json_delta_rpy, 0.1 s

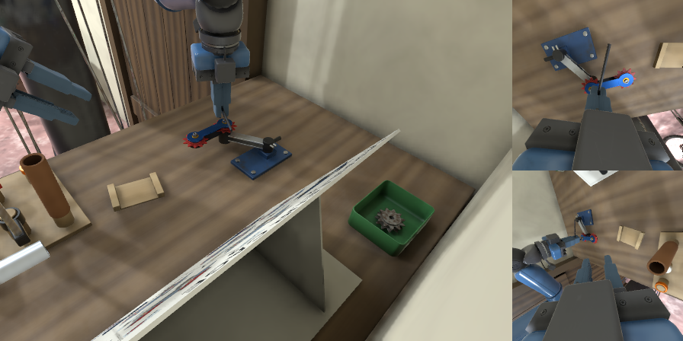R 380 -96 1035, 4 72 -69, 5 -69 -72, 26. L 375 157 929, 0 0 -100, -44 -90 0, 3. Base. Camera 808 -184 1276, -51 53 -68, 68 73 6

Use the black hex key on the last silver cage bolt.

{"left": {"position": {"x": 0.3, "y": -11.2, "z": 1.2}, "rotation": {"roll": 0.1, "pitch": 0.0, "yaw": 9.7}, "grip": 0.00}}
